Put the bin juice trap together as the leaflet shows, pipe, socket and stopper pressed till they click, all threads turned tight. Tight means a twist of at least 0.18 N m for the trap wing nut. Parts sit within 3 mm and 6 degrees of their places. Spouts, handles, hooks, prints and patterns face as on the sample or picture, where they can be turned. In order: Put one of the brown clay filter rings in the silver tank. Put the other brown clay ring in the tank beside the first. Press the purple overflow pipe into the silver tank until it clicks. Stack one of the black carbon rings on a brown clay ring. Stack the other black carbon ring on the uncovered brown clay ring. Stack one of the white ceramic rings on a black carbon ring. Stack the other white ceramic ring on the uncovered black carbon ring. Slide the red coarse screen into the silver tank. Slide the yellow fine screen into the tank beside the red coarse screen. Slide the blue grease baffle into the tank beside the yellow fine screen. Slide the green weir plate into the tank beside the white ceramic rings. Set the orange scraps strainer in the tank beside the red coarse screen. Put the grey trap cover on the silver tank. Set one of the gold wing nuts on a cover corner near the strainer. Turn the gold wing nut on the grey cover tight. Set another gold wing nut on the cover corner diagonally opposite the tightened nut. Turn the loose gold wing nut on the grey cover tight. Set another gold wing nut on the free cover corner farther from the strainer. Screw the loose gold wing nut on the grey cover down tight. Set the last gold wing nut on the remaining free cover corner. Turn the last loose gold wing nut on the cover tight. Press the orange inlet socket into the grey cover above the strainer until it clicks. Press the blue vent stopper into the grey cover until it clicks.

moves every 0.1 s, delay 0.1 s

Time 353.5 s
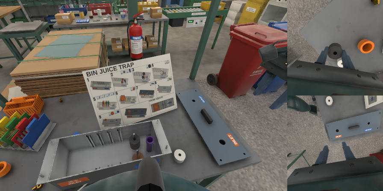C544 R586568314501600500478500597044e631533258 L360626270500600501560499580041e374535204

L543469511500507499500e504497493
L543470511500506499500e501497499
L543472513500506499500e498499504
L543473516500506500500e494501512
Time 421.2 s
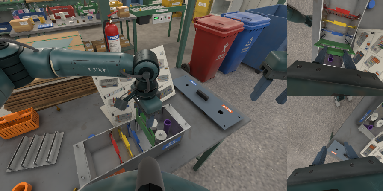C544 R586568314501600500402501520056e631532258 L504598320500600502455498589049e428538314

L500539501
L499540501
L499533500
L500524500
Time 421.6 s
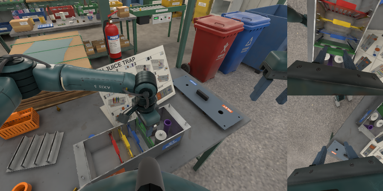C544 R586568314501600500402501520056e631532258 L504614320500600501455499589049e428546314

L500517500
L500508501
hold
L500500500
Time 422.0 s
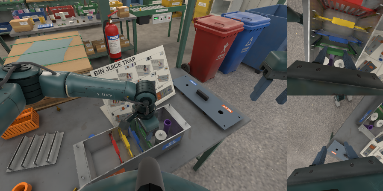C544 R586568314501600500402501520056e631532258 L504620321501600501455499589049e429550313

L500500500501501500500
hold
L500500500500500500511
hold
hold
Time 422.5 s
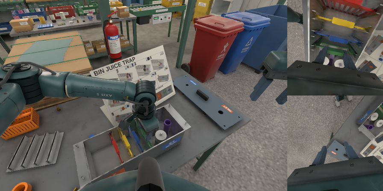C544 R586568314501600500402501520056e631532258 L504620321501600501455499589051e429550313

L500500500
L500498500
L500486500
L498473500500500500470
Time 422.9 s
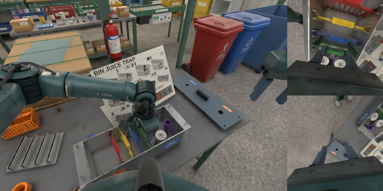C544 R586568314501600500402501520056e631532258 L504619321501600502455499589060e429550313

L487470502
L473474505
L460485507e461485489
L451496507e456490484
